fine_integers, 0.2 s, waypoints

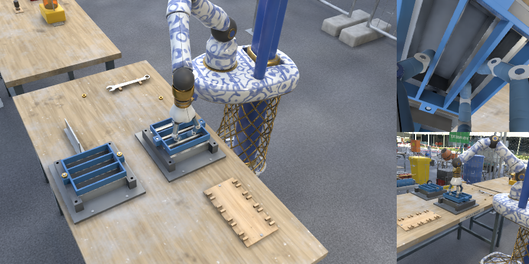R 375 364 84, -2 -4 -100, -19 98 -3, 51, tips 0 -49 146, 20 17 141, -20 17 141. Base. Camera 737 1309 1031, -30 -67 -68, -93 37 5
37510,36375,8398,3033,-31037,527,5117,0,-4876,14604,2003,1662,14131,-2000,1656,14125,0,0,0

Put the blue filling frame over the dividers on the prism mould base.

37521,36390,7469,3030,-31053,537,3571,0,-978,13310,1989,-737,13430,-1871,-782,13422,-5,11,1
